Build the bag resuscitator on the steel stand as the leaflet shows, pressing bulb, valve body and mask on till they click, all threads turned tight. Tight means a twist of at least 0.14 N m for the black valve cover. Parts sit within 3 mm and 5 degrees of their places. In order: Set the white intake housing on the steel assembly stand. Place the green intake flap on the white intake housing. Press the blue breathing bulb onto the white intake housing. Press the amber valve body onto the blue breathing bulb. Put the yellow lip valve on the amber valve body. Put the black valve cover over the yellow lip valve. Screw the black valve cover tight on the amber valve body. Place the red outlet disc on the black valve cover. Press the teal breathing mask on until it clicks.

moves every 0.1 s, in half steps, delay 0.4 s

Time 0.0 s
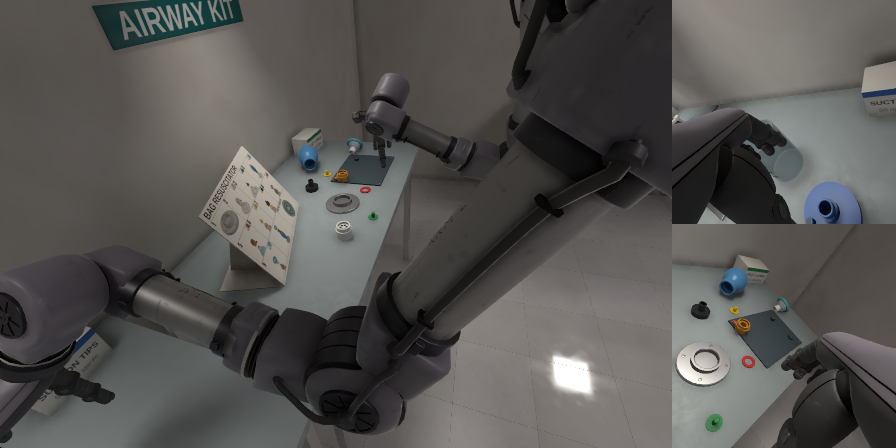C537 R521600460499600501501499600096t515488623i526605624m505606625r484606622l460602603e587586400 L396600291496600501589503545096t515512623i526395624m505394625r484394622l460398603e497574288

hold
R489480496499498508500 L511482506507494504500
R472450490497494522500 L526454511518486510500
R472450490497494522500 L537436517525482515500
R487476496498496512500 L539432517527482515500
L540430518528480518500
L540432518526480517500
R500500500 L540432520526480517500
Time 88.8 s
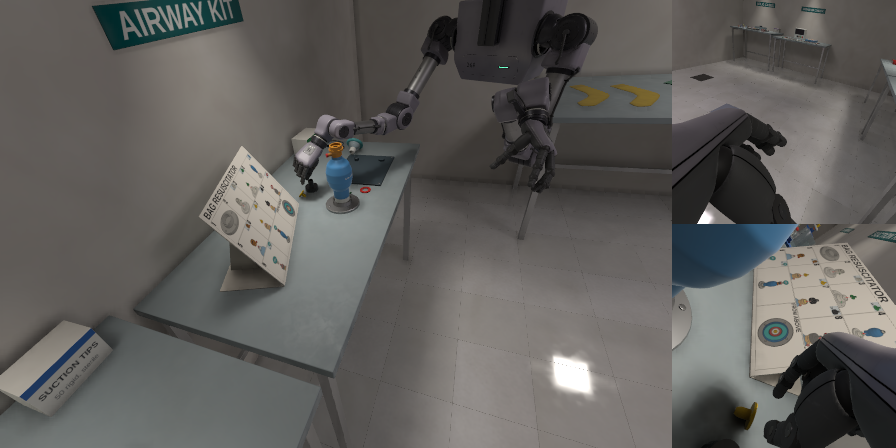C537 R451645518457590508455486412012t515528625i522566626m505544575r489540566l473537559e552612573 L597603419438574474461500592096t515512623i526395624m505394625r484394622l460398603e648629498

hold
hold
hold
R500502502
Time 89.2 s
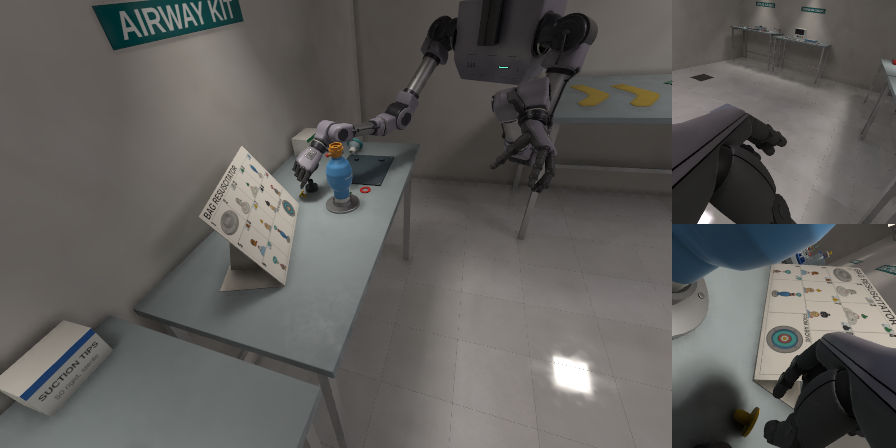C537 R450647516450587504467486407012t515528625i522566626m505544575r489540566l473537559e551612574 L597603419438574474461500592096t515512623i526395624m505394625r484394622l460398603e648629498

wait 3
R498520498500502500500
R495540497500504500500
R495542497
R493536497500502500500
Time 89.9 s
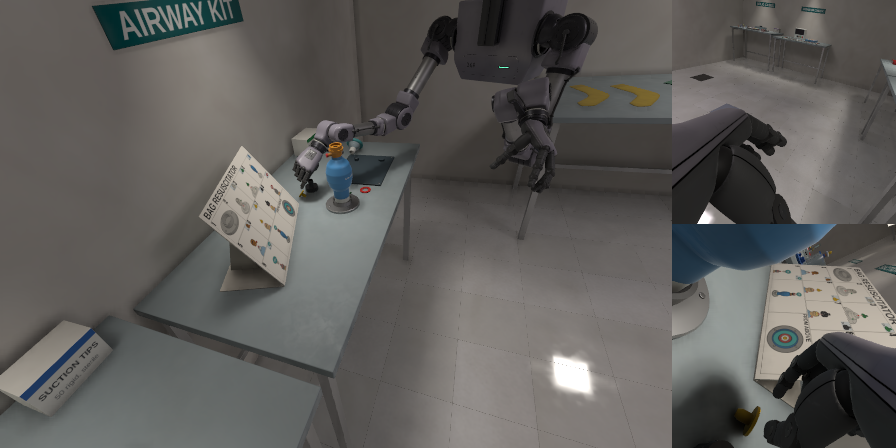C537 R450647517450587504467486407012t515528625i522566626m505544575r489540566l473537559e551612574 L597603419438574474461500592096t515512623i526395624m505394625r484394622l460398603e648629498

R494532499
R496528501
R498518500
hold
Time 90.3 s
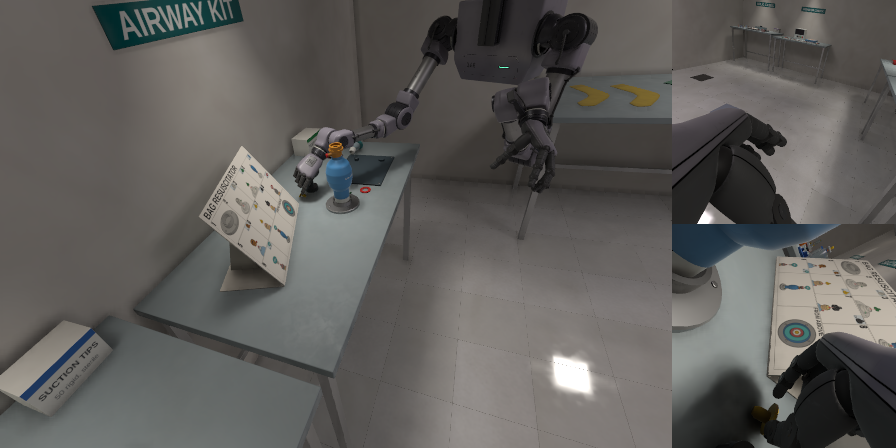C537 R449655516451587505465486408012t515528625i522566626m505544575r489540566l473537559e551612573 L597603419438574474461500592096t515512623i526395624m505394625r484394622l460398603e648629498

hold
Rt501499500
Rt501503500i500498500
Rt501506500i500495500
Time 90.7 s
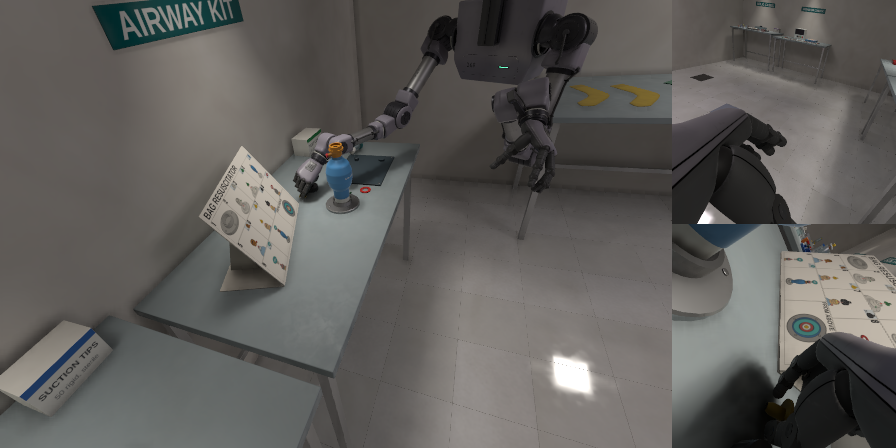C537 R448659516451587506464486408012t515528624i522566626m505544575r489540566l473537559e550610572 L597603419438574474461500592096t515512623i526395624m505394625r484394622l460398603e648629498

Rt501505500
Rt501505500i500494500
Rt501504500i500494500
Rt501504500
Rt501501500i500498500
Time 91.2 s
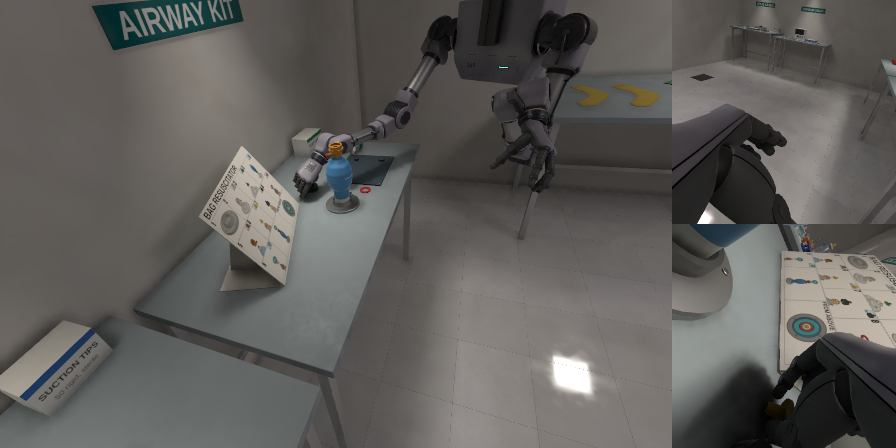C537 R448659516451587506464486408009t514530624i522564626m505544575r489540566l473537559e550610572 L597603419438574474461500592096t515512623i526395624m505394625r484394622l460398603e648629498

Rt501505499i499495498m500500499r500500499
Rt501509497i499491496m500500497r500500497l500500498
Rt502512496i499489495
R500500500m500500497r500500497l500500497
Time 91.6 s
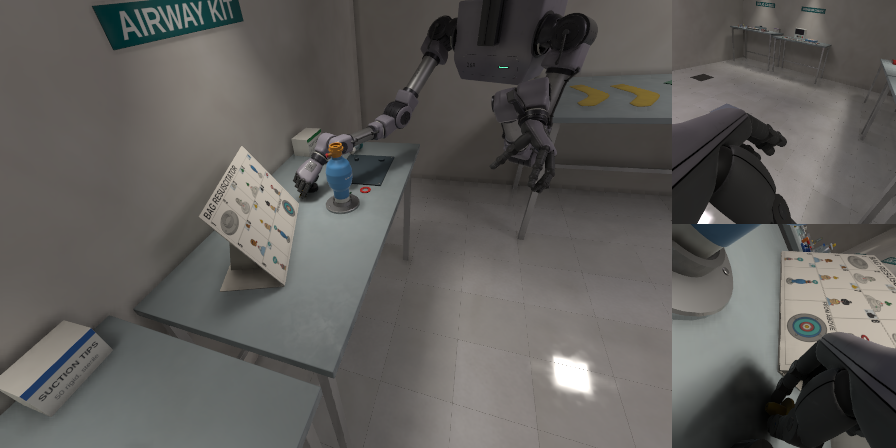C537 R448659516451587506464486408003t514534625i521558626m505544575r489540566l473537559e550610572 L597603419438574474461500592096t515512623i526395624m505394625r484394622l460398603e648629498

R500490500t502508498i499492498m500500497r500500497
R500476502t502505499i499495499m500500497l500500498
R500456502498502498500m500500497r500500497l500500498
R501444504497506495500m500500497r500501498l500501498
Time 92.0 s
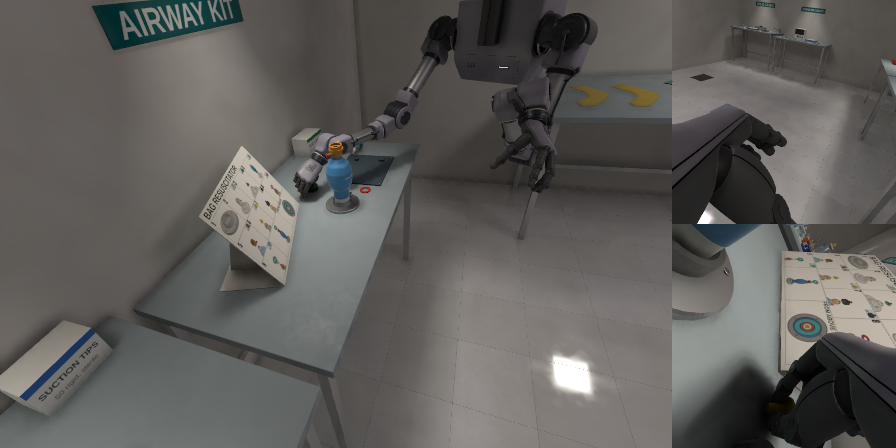C537 R448659516451587506464486408000t514535624i521557625m505544572r489540564l473538558e550610572 L597603419438574474461500592096t515512623i526395624m505394625r484394622l460398603e648629498

R502438510493512485500
R501442514489518476500
R502448518486522470500
R502452522484522471500
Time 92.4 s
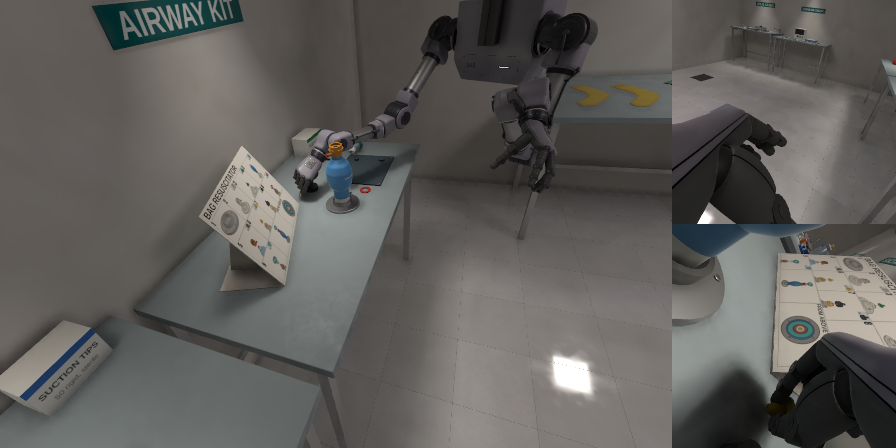C537 R448655516451587505464485408001t514535624i521557626m505544569r489540561l473538555e550611572 L597603419438574474461500592096t515512623i526395624m505394625r484394622l460398603e648629498

R508462527482522473500
R511474534483522475500
R515486542481520475500
R514492548477520476500
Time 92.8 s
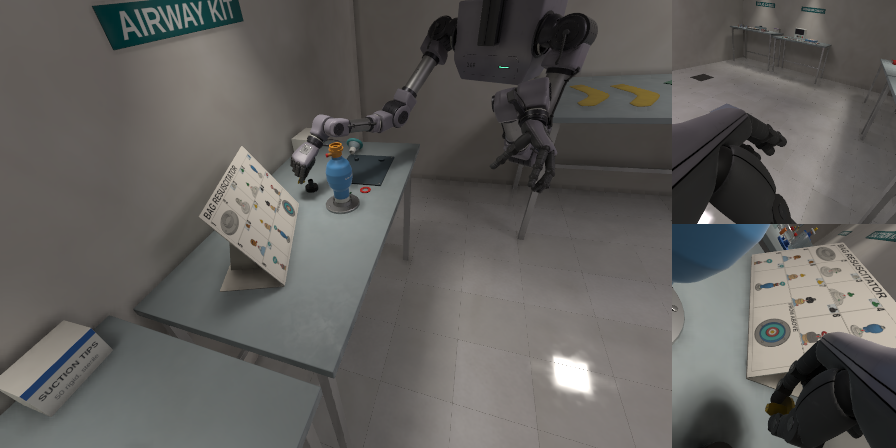C537 R449643519465594504451485414001t514534624i521557626m505544567r488541559l473538554e548610574 L597603419438574474461500592096t515512623i526395624m505394625r484394622l460398603e648629498

R517500552477520476500
R519502553477522478500
R519504551475522479500t503506499
R519504553475520479500
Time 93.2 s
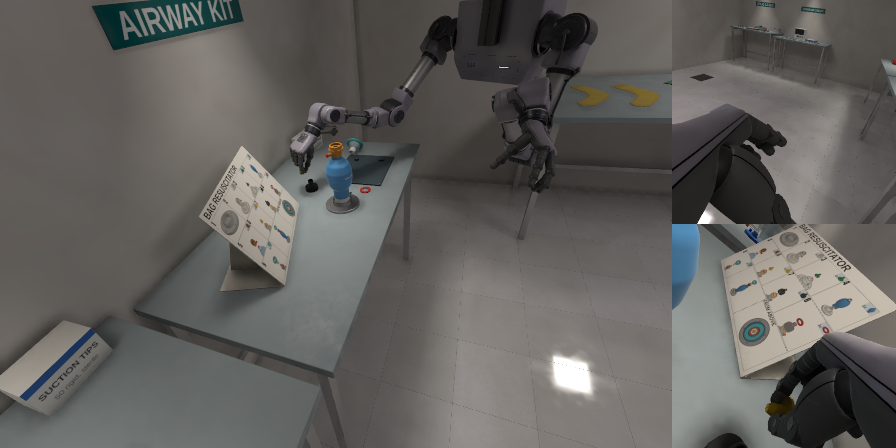C537 R452637526484598494435485425001t514534624i521557626m505544567r488541559l473538554e545610581 L597603419438574474461500592096t515512623i526395624m505394625r484394622l460398603e648629498

R519504555475520479500
R519504553475520479500
R518510549475520479500
R515514546474522481500
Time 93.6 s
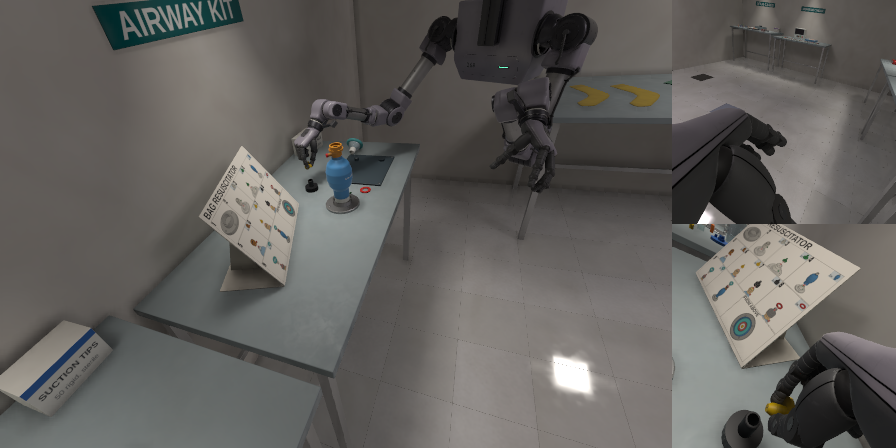C537 R456637536498598478422485440001t514534624i521557626m505544567r488541559l473538554e546615596 L597603419438574474461500592096t515512623i526395624m505394625r484394622l460398603e648629498

R514522540474522483500
R513534536472522485500
R512544530471522488500
R509548525469520490500t501506498
